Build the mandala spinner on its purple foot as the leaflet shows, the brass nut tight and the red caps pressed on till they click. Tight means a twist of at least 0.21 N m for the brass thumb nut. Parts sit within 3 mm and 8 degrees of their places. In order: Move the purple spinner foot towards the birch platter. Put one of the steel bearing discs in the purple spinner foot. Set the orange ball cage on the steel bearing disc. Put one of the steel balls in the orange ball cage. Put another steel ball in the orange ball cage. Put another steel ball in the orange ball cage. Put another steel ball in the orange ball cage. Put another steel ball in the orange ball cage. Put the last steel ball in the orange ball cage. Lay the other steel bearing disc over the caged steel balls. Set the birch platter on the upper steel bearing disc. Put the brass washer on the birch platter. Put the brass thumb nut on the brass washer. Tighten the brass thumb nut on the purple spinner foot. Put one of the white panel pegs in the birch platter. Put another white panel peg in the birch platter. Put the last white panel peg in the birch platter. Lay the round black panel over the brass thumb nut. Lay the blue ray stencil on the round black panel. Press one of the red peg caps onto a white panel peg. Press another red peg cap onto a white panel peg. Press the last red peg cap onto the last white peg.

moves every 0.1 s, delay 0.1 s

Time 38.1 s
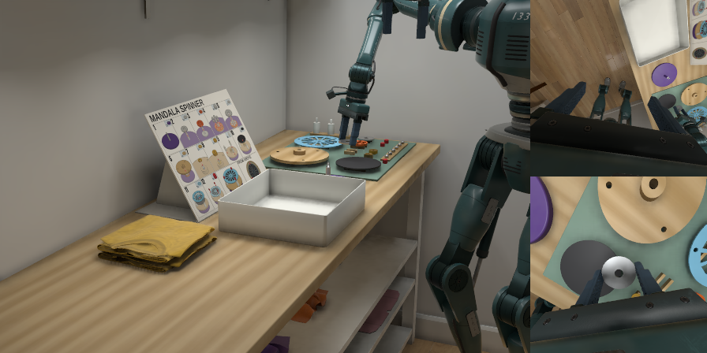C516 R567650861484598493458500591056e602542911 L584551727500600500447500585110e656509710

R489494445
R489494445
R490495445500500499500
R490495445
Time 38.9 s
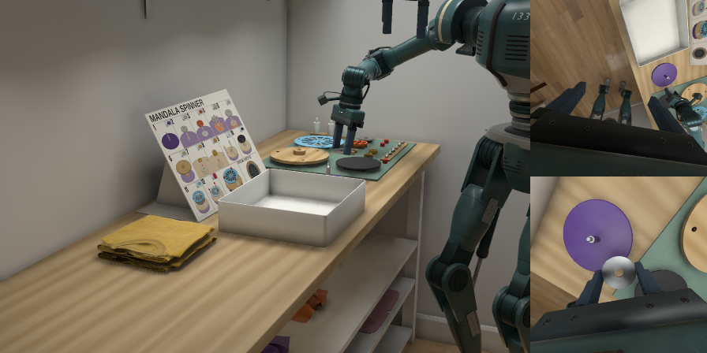C516 R558646814485599493457500590056e591593889 L584551727500600500447500585110e656509710

R497503484
R499501494
hold
hold
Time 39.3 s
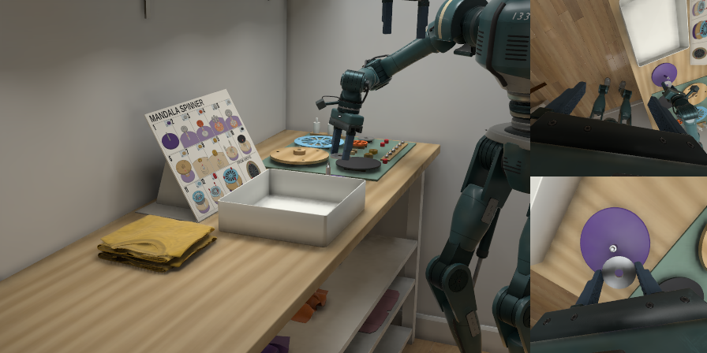C516 R557647806484598493457500590056e589598881 L584551727500600500447500585110e656509710

R493500496
R485501492500501500500
R483502490
R484504492500500500500
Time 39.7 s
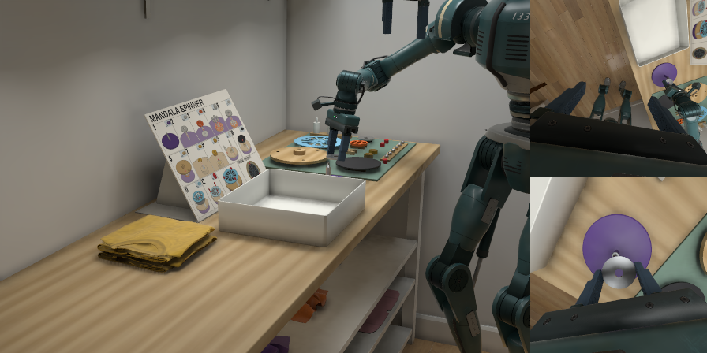C516 R553647803484599493458500591056e588598878 L584551727500600500447500585110e656509710

R488505494
R492507496
R497509498
R499511499
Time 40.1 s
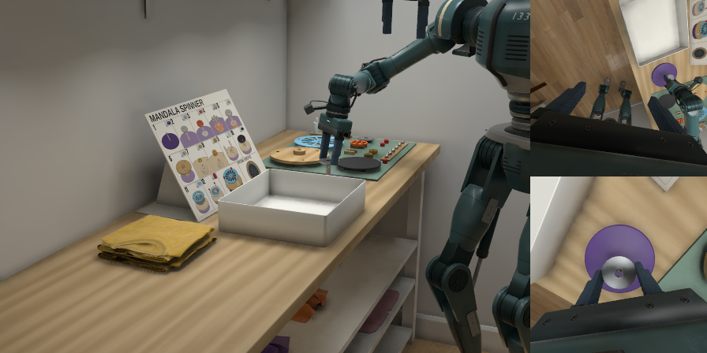C516 R548650801484599493457500590056e586599874 L584551727500600500447500585110e656509710

R500513500
R500514500
R500516500
R500516500
